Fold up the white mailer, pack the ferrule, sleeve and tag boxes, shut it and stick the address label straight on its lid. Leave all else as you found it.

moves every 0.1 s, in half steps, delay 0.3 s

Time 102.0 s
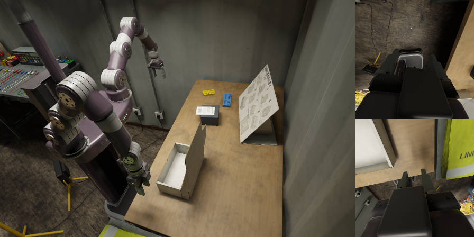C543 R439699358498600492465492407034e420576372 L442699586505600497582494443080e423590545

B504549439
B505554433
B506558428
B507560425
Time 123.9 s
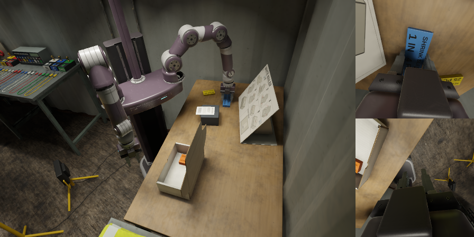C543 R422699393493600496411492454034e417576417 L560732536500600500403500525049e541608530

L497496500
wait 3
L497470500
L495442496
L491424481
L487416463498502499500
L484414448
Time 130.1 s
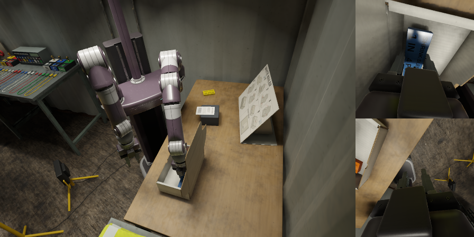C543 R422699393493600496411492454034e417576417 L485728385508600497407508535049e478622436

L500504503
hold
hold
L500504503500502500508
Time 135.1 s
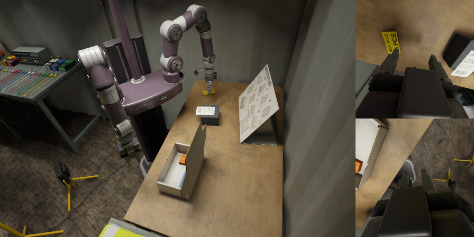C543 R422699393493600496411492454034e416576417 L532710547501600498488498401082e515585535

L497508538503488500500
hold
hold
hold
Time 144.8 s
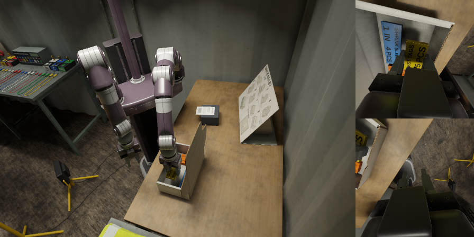C543 R422699393493600496411492454034e417576417 L468720389497600501407497535049e472614438

L500510503
hold
hold
hold
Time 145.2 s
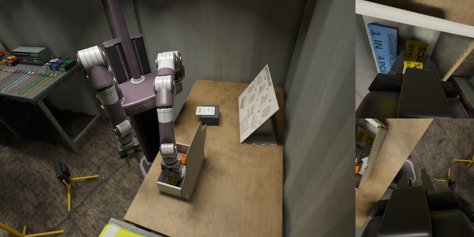C543 R422699393493600496411492454034e417576417 L468732389497600502407497535049e472623436

L502500501499500502508
hold
hold
hold
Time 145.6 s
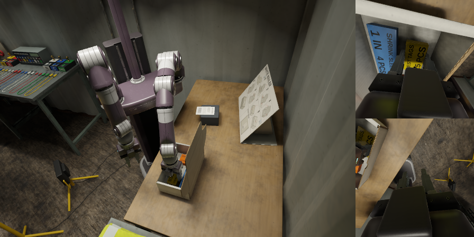C543 R422699393493600496411492454034e417576417 L468732389497600501407497535049e472623436

hold
L500496503
L500474503
L502434501
L507408500
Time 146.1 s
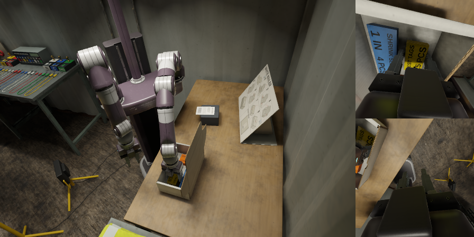C543 R422699393493600496411492454034e417576417 L468732389497600501407496535057e472623436

L514400498
L515420516503496500500
L512452551503488500500
L507476575501482498505
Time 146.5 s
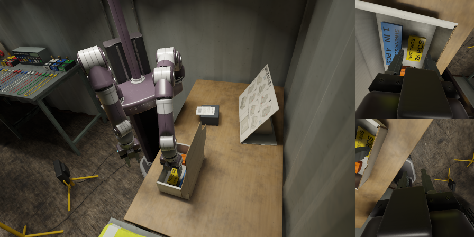C543 R422699393493600496411492454034e417576417 L469717389497600500407497535057e472613438

L504482585501480498500
L505486568501486498500
L503492532501494498500
L501498508
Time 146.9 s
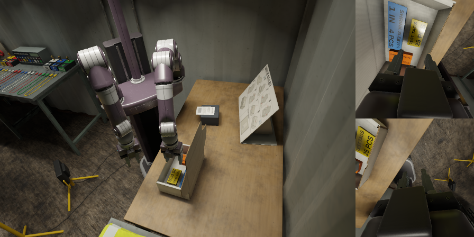C543 R422699393493600496411492454034e417576417 L471708400497600500403497526062e474599444

hold
hold
hold
hold
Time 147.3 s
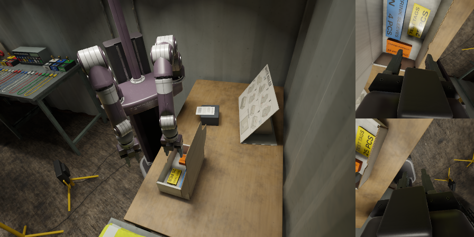C543 R422699393493600496411492454034e417576417 L472707406498600501402498522062e474594448

hold
hold
L500498503
hold
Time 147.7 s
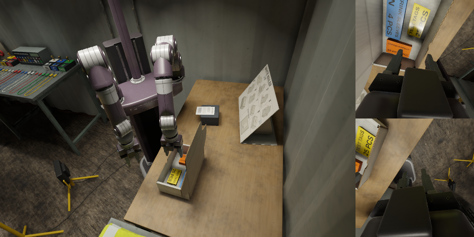C543 R422699393493600496411492454034e417576417 L472707406498600501402498522062e474594448

hold
L500496503
R500488503e500492500 L500488503e501490498
R500472503e500476500 L500472503e501474498
R500458503e499462502 L499458502e501462498
R500450503e496456505 L500450503e502456501
R499452502e498458503 L500454503e502458501
R499458502e500460500 L500458503e500462500
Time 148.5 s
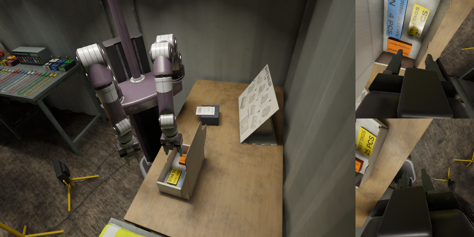C543 R422696393493600496411492454034e416573417 L472704406498600501402498522062e474591448

R500460503e501462498 L499460502e501464498
R502466501e505468494 L500466500e501468496
Re506482489 L500482503e502482494
R500496503
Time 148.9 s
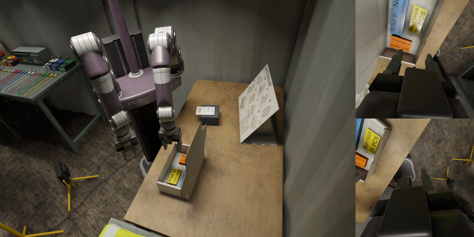C543 R422686393493600496412492454034e416564418 L471694406498600501402498522062e474581449

L500500503
hold
hold
hold
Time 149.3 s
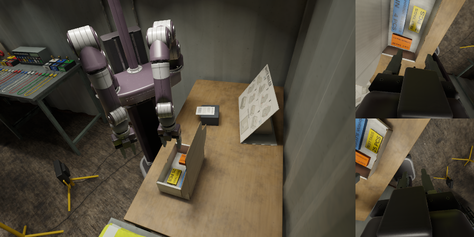C543 R422682393493600496411492454034e417559417 L471689406498600501402498522062e474577448

B500496504
B499488513
B498478525
B497469536
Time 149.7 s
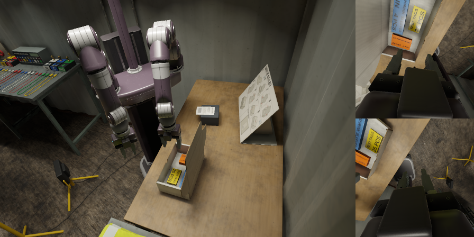C543 R422682393493600496412492454034e416559417 L471689406498600501402498521062e474577448

B497460545
B496452554
B496446561
B497441567
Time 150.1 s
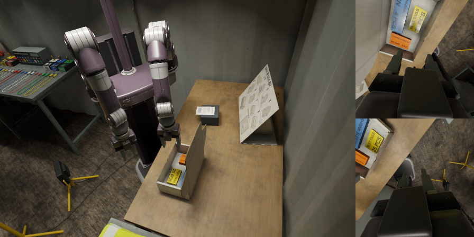C543 R422682389493600495416492446034e415559413 L470689406497600501401497513062e469577448

B497437571
B497435573
B497435574
B497435574
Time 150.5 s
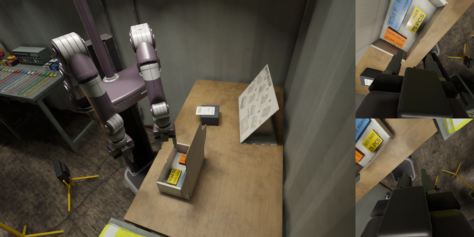C543 R422682379495600494428492431034e410559402 L466689406498600500400498493062e458577446

B497439570
B497443565
B497449558
B497455551
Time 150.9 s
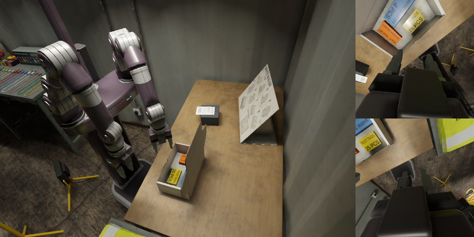C543 R424682368496600493445492417034e408559387 L461689403498600500404498471062e444577441

B497462543
B497472532
B498481521
B499491510
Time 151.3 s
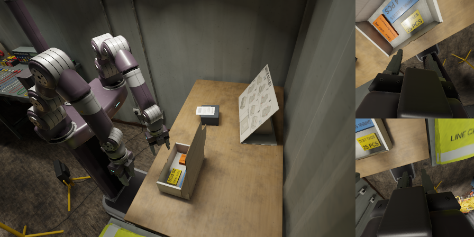C543 R428682359498600492460492409034e409559376 L458689401498600499411498455062e434577435

L501498506
hold
hold
hold
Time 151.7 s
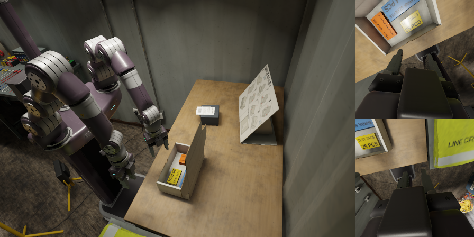C543 R429682357498600492465492406034e409559371 L457689400498600499413498450062e431576433

hold
hold
hold
hold
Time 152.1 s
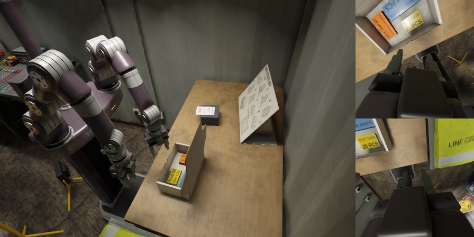C543 R429682357498600492465492407034e409559371 L457689400498600499413498450062e431577433

R534500508503486500500 L516494539500490500500
R568504513508470499528 L533488574501480498500
R580506517511464498500 L540486587501478498500
R573504516510466497500 L542488588500478500500
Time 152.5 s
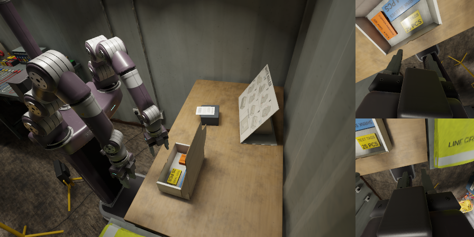C543 R430682357498600493467492406034e409559371 L458689401498600499414498450062e431577433

R544502510507480498500 L540488587501476498500
R514498505 L538486587501476498500
L538486587501476498500
L539488586501476498500
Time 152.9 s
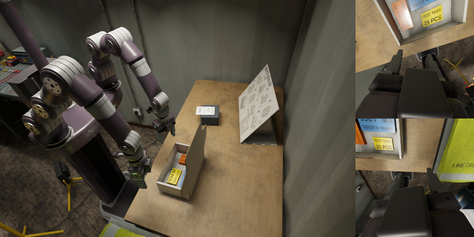C543 R446683360500600499490499400062e415564372 L467687420498600499424498435062e436572443

L539488586503478500500
L537488582504478498500
L522492551
L507496518501496498500
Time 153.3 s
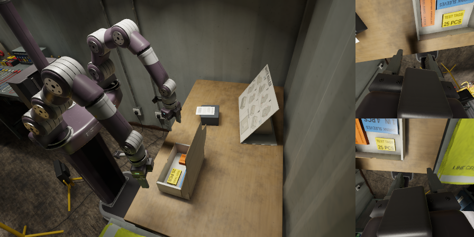C543 R447683360500600500491500400062e415565372 L475684439499600498437498423062e440569455

hold
hold
hold
hold
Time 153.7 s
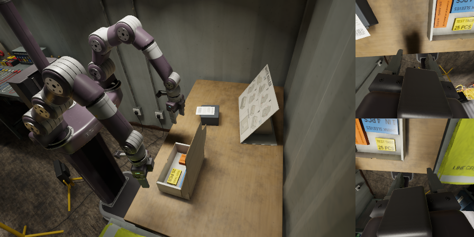C543 R447683361500600500491500400062e415565372 L480683448500600499443500418062e442568461

hold
hold
L497498500
hold
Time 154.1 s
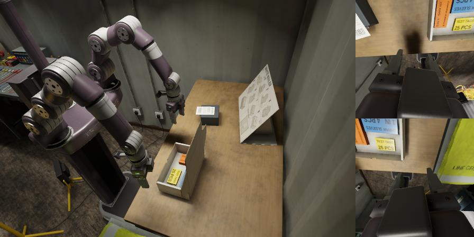C543 R447683360500600500491500400062e415565372 L480683447500600500443500418062e442568461

R499498502
hold
R508494493500492497500 L509494494498508499500
R525486479500478493500 L529484484492522497500
R537480470503468490500 L544476478491530496500
R539478467504466488500 L549474474490534493500
R539478467504468488500 L547476473490534493500
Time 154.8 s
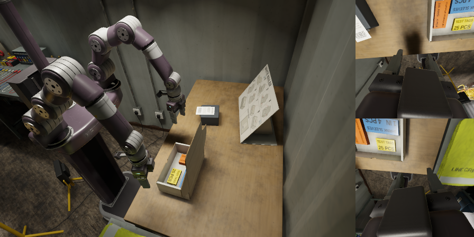C543 R449682359502600500496500400062e415565372 L481682446501600499439499421062e442568461

R541478468504468488500 L548474476489534494500
R541480471503466490500 L548478476489534494500
R544486478501466488500 L547482473489534492500
R549490481502468487500 L549490471489534492500
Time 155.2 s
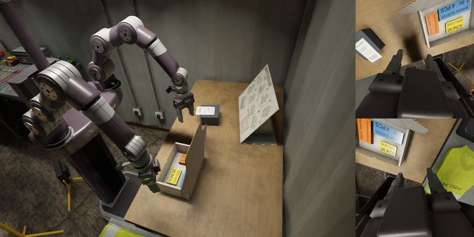C543 R458678352509599505521503402062e414565368 L493677441504600491421497439062e444569462

R551496488504468488500 L548494468490534493500
R553498492504468488500 L547498467489534494500
R555500493504468488500 L548500468488534493500
R547522500503474490500 L537516473492526494500
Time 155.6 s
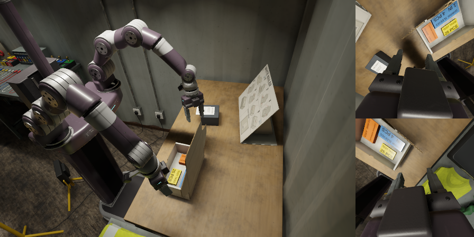C543 R469675347516598511546502411062e415569364 L504674435505598482407498463062e449573462

R531562508 L517542477
R515576513 L502550484
R502556514 L493542492498498499500
R487526515498502499474 L486524499497500498474
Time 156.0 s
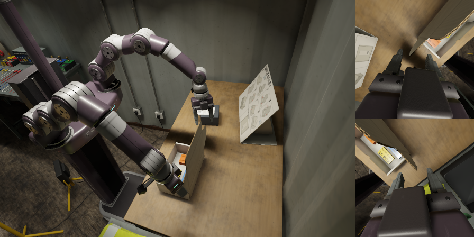C543 R480679346520597517564501423062e420578361 L513677428503597475401499484062e455581460

R471510519498500496500 L475508504498500496500
R466500522496500495460 L469500505499500494460
R472498521498500496464 L472498504498500496464
R481500516500502497500 L480498503500498497500
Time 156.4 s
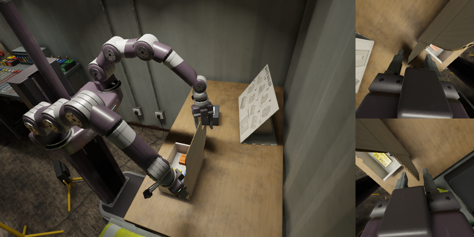C543 R480690349520597517564500423036e424585361 L512685426504596474401500484042e457587459

R491500506 L493498502498496499500
R495500504500504500500 L497500500500496500500
L497498500
hold
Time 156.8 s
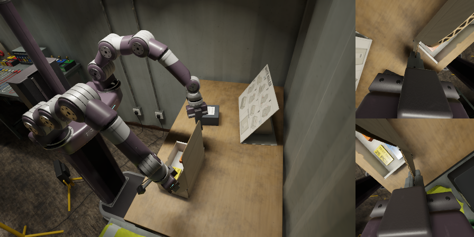C543 R475690353523596515563497423006e422581362 L507685427508596473401503483002e454583459

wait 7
Re476528512
Re468536516
Re461544519
Re451554523
Re443566527
Re433576533
Re425588534
Re432578532
R498500503e437570531 L497498500500498500500
R495500506500508497500 L494498501500492500500
R490500510500516497500 L490500500498484499500
R489502512500520497500 L487500501498480499500
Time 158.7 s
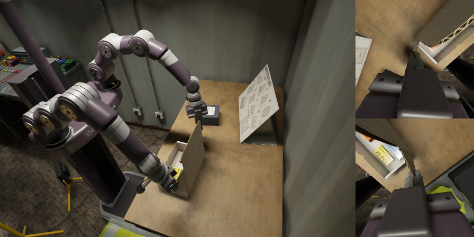C543 R475690353523596515562497422006e422580363 L507685427508596473402503482002e453583459

R492502511500520497500 L487500501498480499500
R492502511500518497500 L487500501498482499500
R491502513501518496500 L486500499498482499500
R491502513501520496500 L487500498498480499500
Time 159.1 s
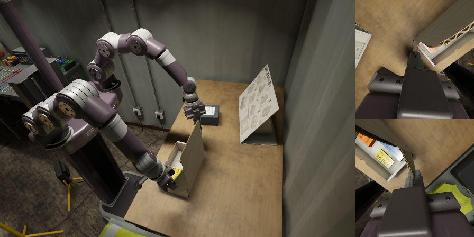C543 R473691355527595512552496415006e422578364 L505685427513595473405505470002e452581459

R491502513500520497500 L487500498498480499500
R493502512500520497500 L487500498498482499500
R493502512501518498500 L488500496498482499500
R492502514501518498500 L488500496498482499500
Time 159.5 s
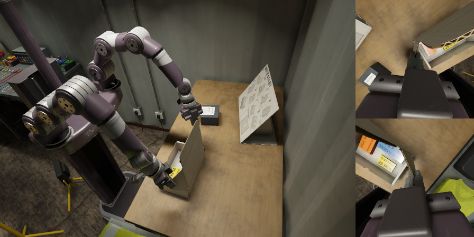C543 R472691357532595508539495408006e421576365 L503685426519595474410506456002e449579458

R492502514501520496500 L488500496498482499500
R495502514501520496500 L488502496496482499500
R495502514501518498500 L489500494497484500500
R495502514501518498500 L489500494497484500500
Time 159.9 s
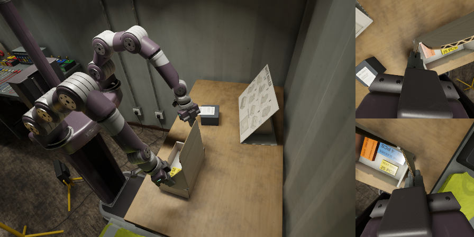C543 R471691359534594504525495403006e421575368 L501686426524594475418506443002e447577457

R495502514501518496500 L490502493497482498500
R495502514501518496500 L490502493497482498500
R496502512502520497500 L490502493496482499500
R499502512502520497500 L490502493496482499500
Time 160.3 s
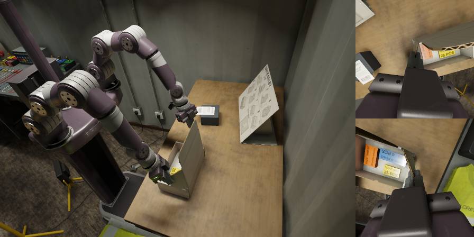C543 R470692361537593499510495401006e421575371 L500686425528593477427505432002e446576456

R498502513501518496500 L490502493496482499500
R498502513501518496500 L489502494497482498500
R498502513501518496500 L489502494497484498500
R498502513502518494500e483514520 L490502493496484499500
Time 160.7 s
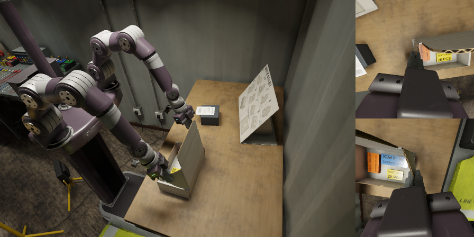C543 R470692364539592495495496400006e417577375 L498686424533592479438504422002e444575454

R496504512500520493500e512496511 L488504493495482496500
R495506514498524486500 L485506494493478492500
R494508518494528478500 L482508494490476490500
R482512521491530468500 L478512496488478486500
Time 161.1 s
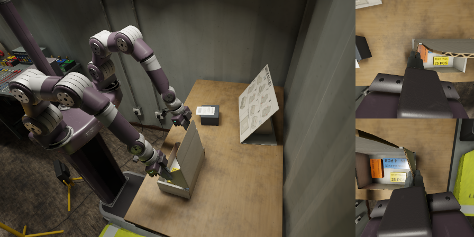C543 R469693366541591491483498402006e411581380 L496687423538591481450503413002e443575452

R481512519490528460500e559482521 L477514498486484485500
R487510518488524452500e624464514 L480514500488488486500e461532509
R515512531489518430500 L486514502489488484500
R533516557496510410500 L489520512490484480500
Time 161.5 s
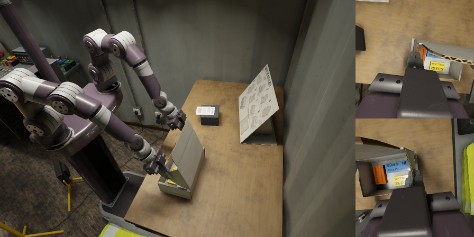C543 R467696368546587482468498405006e398592385 L492689422551584482466500406002e435579451

R535520578508500409500 L489522519490484483500
R519520571509496427500 L488522516490486483500
R499528534494502458500e517558525 L480528507492494484500e496534485
R503500502500500503500 L504500498504506508500
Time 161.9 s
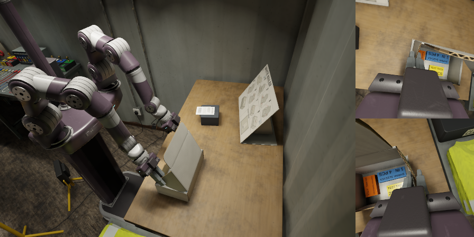C543 R464698365564568463455493411012e409590388 L489691421562575477470496405003e427585453

hold
hold
L494504501
hold
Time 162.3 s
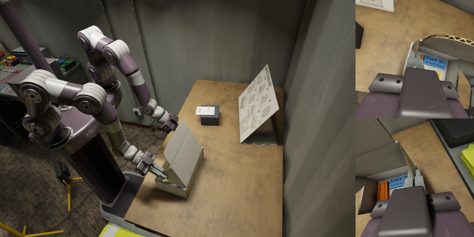C543 R465697371577554466457505410007e414599391 L490690423566572478473495404002e427587453

R501510498498504496500 L492510501499498504500
R500524503497506488500 L480524500496496499500
R501534506494506478500 L474534501494496495500
R498530503490504473500 L479534502495498494500
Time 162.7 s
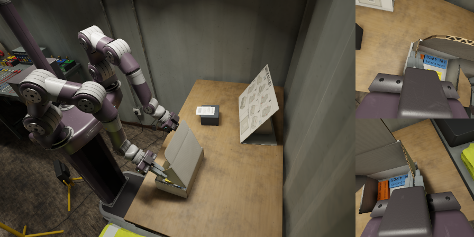C543 R465697371577554466457505410006e413597391 L490690423566571478473495404002e427586453

R498524503487504468500 L486528502494498491500
R498520503488504466500 L490524500494498488500
R496516502488502466500 L492522501494500488500
R496514502486502465500 L492520501494500491500
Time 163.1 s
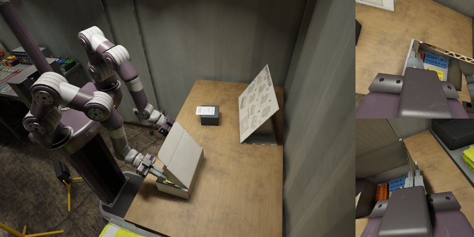C543 R464702372584536460455507411006e415610395 L485695424573564477476492403002e426592451

R495510504489502472500 L493514502496500492500e521520475
R496506502495500486500 L496508502e524506478
Le508500496
R499500502501500498500
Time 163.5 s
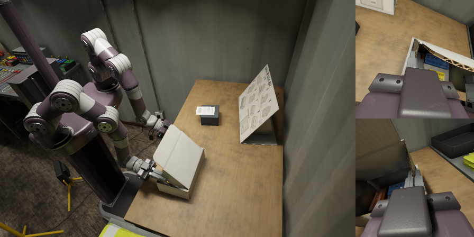C543 R463706372589510456455510411006e413630398 L483700424580554474475490404002e425601449

hold
hold
R497500500 L497500500502500504518
R497500498 L494500501
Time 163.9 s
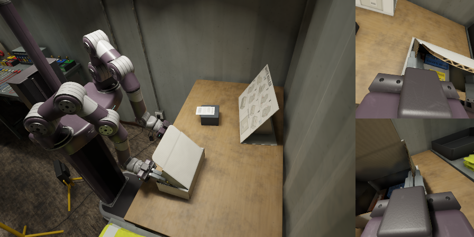C543 R463706372589506456455510411006e412634399 L483700424581552473475490404002e427602447

L482492507e498484496
L471478513502502501500
L465470521511510498500
L466466532521520498500
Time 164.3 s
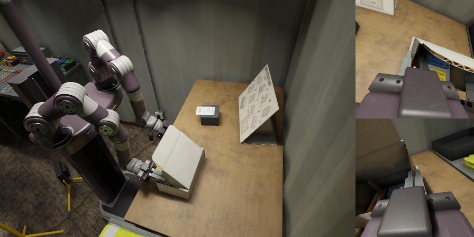C543 R463706372590505456456510411006e412635398 L483700424580553474475490404020e427602447

R497500500 L476462542527524497500
L489462549528526496500
L500460550528526496500
L506458549528526496500
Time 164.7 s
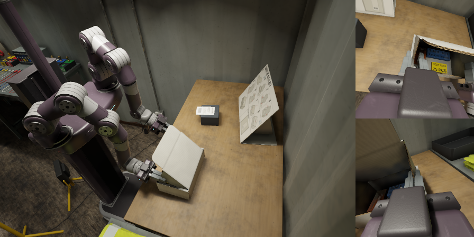C543 R463706372590505456456510411006e412635398 L476693430578556472465501406020e425594449

L513456537528526496500
L516452522528524496500
L519446504528524496500
L523444489528524496500
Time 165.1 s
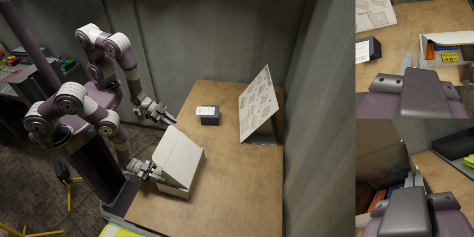C543 R463706372590505456456511411006e412635398 L476685441573560469448521417020e426583460

L523442479528526496500
L522442474527526497500
L518450466527524497500
L512460459528524496500
